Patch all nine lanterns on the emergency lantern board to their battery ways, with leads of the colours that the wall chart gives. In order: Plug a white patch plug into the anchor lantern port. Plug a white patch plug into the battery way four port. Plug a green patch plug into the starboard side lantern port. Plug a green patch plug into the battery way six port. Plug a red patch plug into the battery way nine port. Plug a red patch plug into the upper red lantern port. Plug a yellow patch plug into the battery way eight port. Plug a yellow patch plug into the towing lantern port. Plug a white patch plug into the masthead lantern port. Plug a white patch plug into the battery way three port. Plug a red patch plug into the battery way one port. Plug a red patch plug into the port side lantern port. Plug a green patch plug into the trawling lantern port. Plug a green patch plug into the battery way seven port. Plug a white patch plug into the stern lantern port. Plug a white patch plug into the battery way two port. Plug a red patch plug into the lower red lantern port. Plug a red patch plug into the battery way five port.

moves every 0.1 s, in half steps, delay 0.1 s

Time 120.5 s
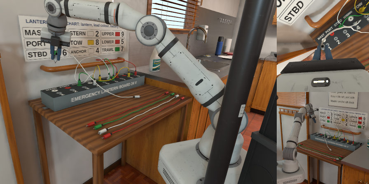C519 R407537466475590535594515529013e510500421

R474564525534482498500
R488576512532480499500
R498584502524484498500
R500588500516490499500
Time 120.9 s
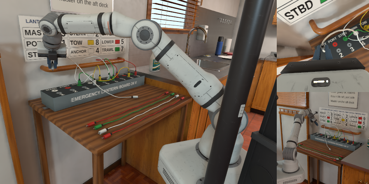C519 R401550472471580552590504544013e508502419

R500580498
R502560498
R502532498
hold
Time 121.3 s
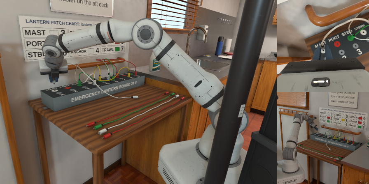C519 R401567472469577556588500548013e508502419

R502500500
hold
hold
R500504498
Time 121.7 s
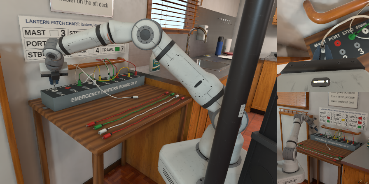C519 R401567472469577556588500548013e508502419

R502508498
R501512496
R502510498
R500510498
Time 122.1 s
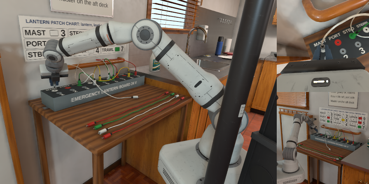C519 R401569471469577556588500548013e508502418

R500512500
R500512500
R500512500
R500510500
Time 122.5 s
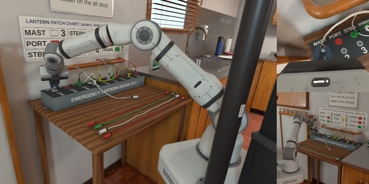C519 R401572471469577556588500548013e507503418

R500512500
R502512500
R502514498500500498500
R502516498
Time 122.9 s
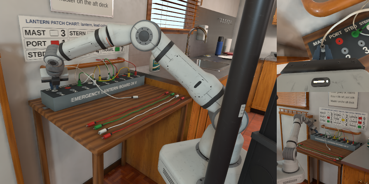C519 R401573471468576557587500548013e507503418

R502520500
R502524500
R502526500
R502530500
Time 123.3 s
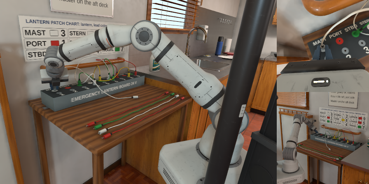C519 R401574471468575557587500548013e507504418

R502526500
hold
hold
R502512500
R502502500495500497510
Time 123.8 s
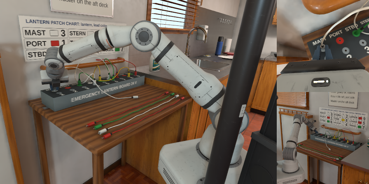C519 R401575471468575558587500548013e506504418

R502500500497502496509
hold
hold
R502496498
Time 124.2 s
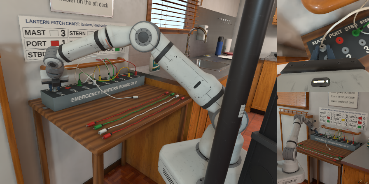C519 R401575471470576557588499548023e506504418

R508478487
R514458473498498498500
R522438460494492491500
R525430455492486479500
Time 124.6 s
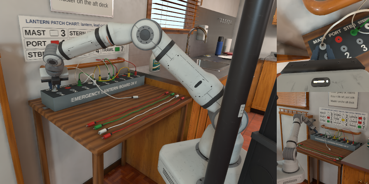C519 R402571468470577556588499548022e508501417

R529424453489482471500
R531424452487480470500
R540426461487478470500
R553434475487478468500
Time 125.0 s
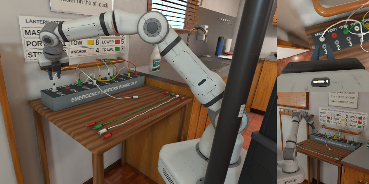C519 R408555459477585547580488559022e513496414

R569454501487480468500
R581476525487480468500
R584492543489480467500
R583500549489480467500
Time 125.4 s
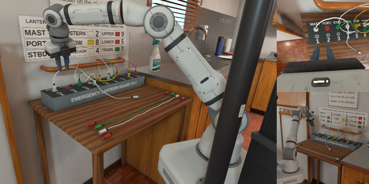C519 R422545458491593537566478572022e518492416

R581506550487480468500
R583504551487480468500
R583504551487480470500
R581504551489480469500
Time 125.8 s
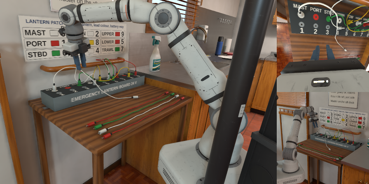C519 R439546468508596528548472583022e523489422

R579506550489480467500
R579506550489480467500
R581506551489480469500
R581504551487480470500
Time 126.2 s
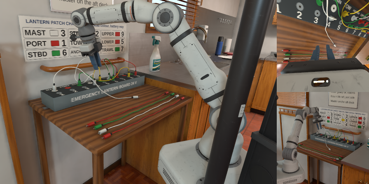C519 R456547479525594522529471591022e526488427

R581504550487480468500
R579506550489478467500
R579512550489478469500
R577518548489480469500
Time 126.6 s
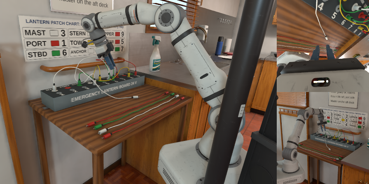C519 R475548491544588519505477597022e530488434

R568540542489480467500
R554560532489480467500
R536578520489480469500
R524586512489480469500
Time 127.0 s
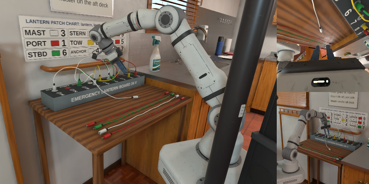C519 R488558499560577519486486598022e528491438

R515590506489478469500
R511588504490480473500
R509578503493488483500
R507566503497494492500
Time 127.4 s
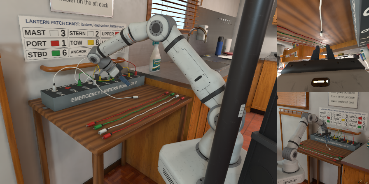C519 R491575500571566523472497596022e521498441

R504540499
R502514500500500500500
hold
hold
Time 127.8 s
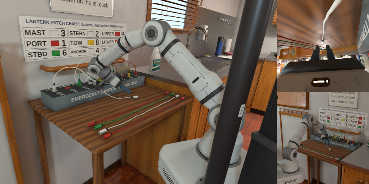C519 R492584500573564523470500595022e518502443

R517502503500504500500
R534508509500510500500
R543518513500512500500
R540524512500510500500
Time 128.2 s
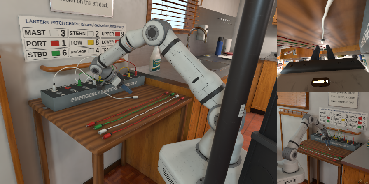C519 R496585501574564521473500596022e520501444

R530528507500506500500
R521528505
R511526502
R506518499
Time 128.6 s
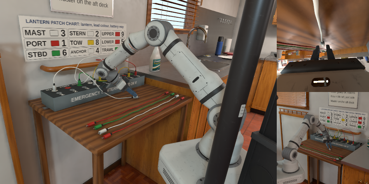C519 R502590503575564517478500597022e521502447

R502510500
hold
hold
R500500500500500500484
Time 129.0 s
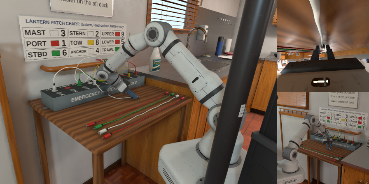C519 R503593503575564517478500597022e521503447

hold
hold
hold
hold
hold
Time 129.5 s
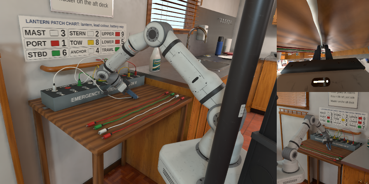C519 R503593503575564517478500597013e521503447

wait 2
R498476498
R495452497498500502500
R487426492500504512500
R477416485502506522500
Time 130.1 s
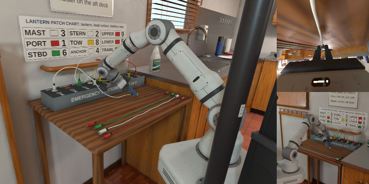C519 R502587503574565517478500597013e522500446

R461412474501508530500
R447414464501508532500
R437420460500508535500
R432424456500510535500
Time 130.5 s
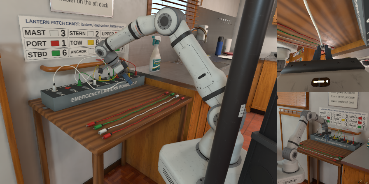C519 R491566496556581514485494599013e531489438

R430424455500510535500
R428426455502510534500
R430426455502508534500
R430426455500508536500
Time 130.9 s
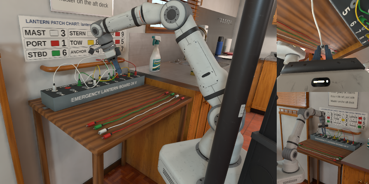C519 R478552488538592512492491599013e533485433

R428426455500510536500
R428424455500510536500
R427426453500508535500
R427424453502508536500
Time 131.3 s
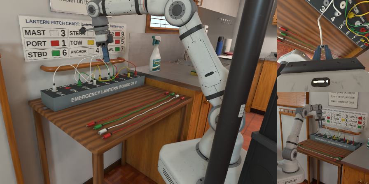C519 R461534477511599510502490599013e536482427

R424424458502508536500
R424426468500510536500
R426442506500510536500
R431464546500508536500
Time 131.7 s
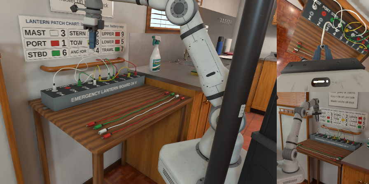C519 R445519471486598511512490599013e535482425

R445492582500508536500
R461516598502508536500
R474546589502510536500
R477570569502510536500
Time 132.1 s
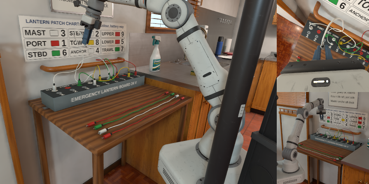C519 R436520487465593513519494598013e534484431

R482590535502508534500
R487602508504508534500
R492608491503508528500
R496610487502506522500
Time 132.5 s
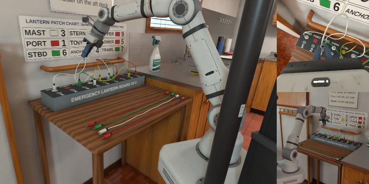C519 R432539493444581517526498597013e540481431

R498608488
R499600492
R499582494500500500500
R500562498
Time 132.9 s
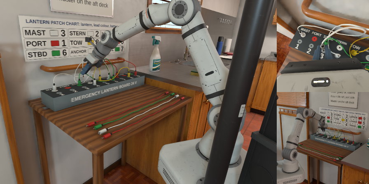C519 R431562491439577518528500596013e539482432

R502534498
hold
hold
hold
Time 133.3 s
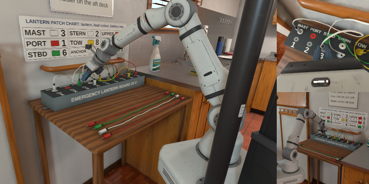C519 R431567490439577518528500596013e537483432

hold
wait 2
R502504502
R502510502
R502512502500500502500
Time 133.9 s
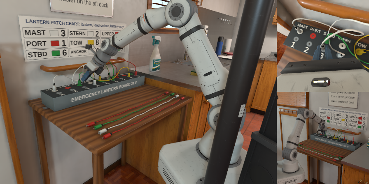C519 R432567491439577518528500596013e537483433

R502510502
R502510500
R502512500
R500512500
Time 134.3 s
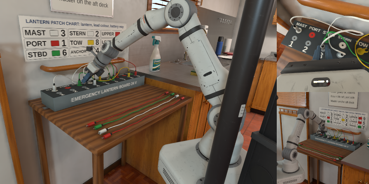C519 R432570491438577518528500596013e537483433

R500512500
R500512500
R500510500
R500510500
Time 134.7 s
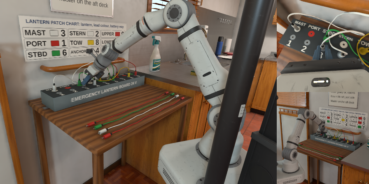C519 R432572491438577518528500596013e536484434

R500514500
R500516500
R500518500
R500522500
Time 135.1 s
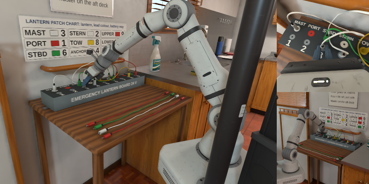C519 R432573491437576518528500596013e536484434

R500526500
R500530500
R500526500
hold
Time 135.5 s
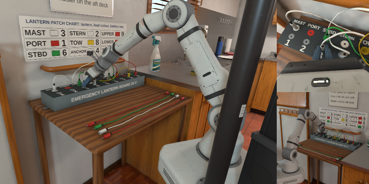C519 R432575491437575519528500596013e535485434

hold
R502512500
R502502500497500494510
R502500500497500496509
R502500500500500498500
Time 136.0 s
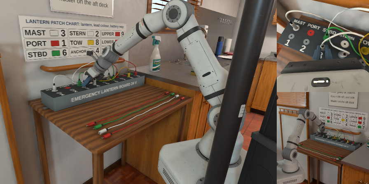C519 R432575491438576518528500596013e536485434

hold
R502496500
R513480496498500498500
R525462492496504499500
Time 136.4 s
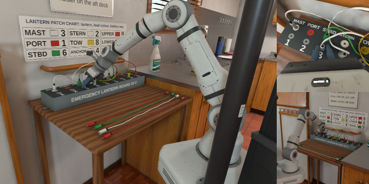C519 R432575491438577518528500596022e536484434

R533454491487512496500
R533456491479520493500
R531456493472524492500
R533454491470526491500
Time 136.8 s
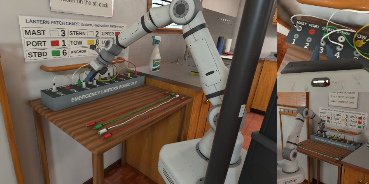C519 R438566489442580516536508593022e541480431

R535452490470526491500
R533454489472524490500
R532456487472524490500
R532456483470526491500
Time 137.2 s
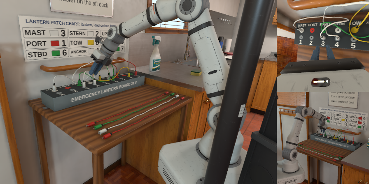C519 R446555486450586507555525580022e547477429

R533458478470526491500
R534464470470524491500
R528474461472524490500
R525482453472526492500
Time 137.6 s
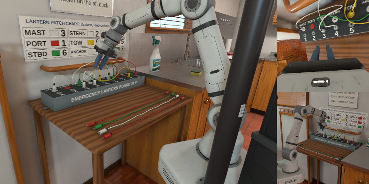C519 R452548482455589498568536564022e550475427

R522494448470526493500
R520502446470524491500
R516514447470524491500
R514518447470524491500
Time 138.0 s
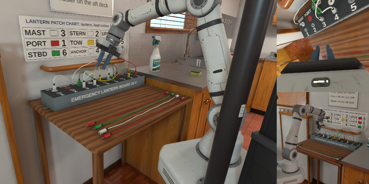C519 R457546472459590487581542541022e553474424

R516522449470526491500
R514524449472526490500
R512526449472524492500
R512526449470524493500
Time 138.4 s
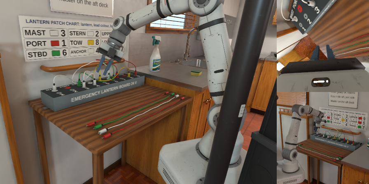C519 R460551459462589474590542513022e555473422

R512528451470524491500
R512528451470526491500
R512530451470526491500
R513528453470524493500
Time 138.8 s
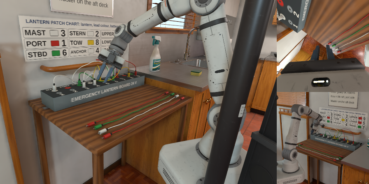C519 R462556450461585464592538491022e555472421

R511530454472524492500
R511532454472526490500
R509534454470526491500
R507538458470524491500
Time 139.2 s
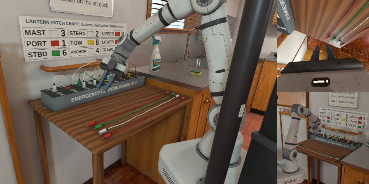C519 R465564439458578453589526464022e555472421

R504542463470524493500
R503546467472526492500
R500548474472526490500
R497550480472522492500
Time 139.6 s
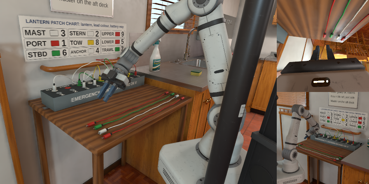C519 R465572432454571446583513446022e553473422

R493552485481516495500
R494550487489510496500
R496532490496506499500
R499512496498502500500
